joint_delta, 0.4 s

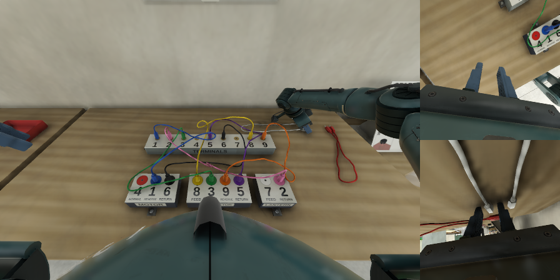R joints 94 30 -125 57 71 -85 -58, 592 -437 16, 1 -70 -71, 100 1 1, 29. L joints 109 100 -80 118 108 -98 -20, 325 420 209, 25 -22 -94, -67 -74 0, 30. Torso joints 353. Base. Head 0 46. Camera 110 0 432, 70 0 -72, 0 -100 0

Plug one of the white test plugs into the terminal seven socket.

R501503502505502501502471 L500499500500500500501500 B500500500 E501500
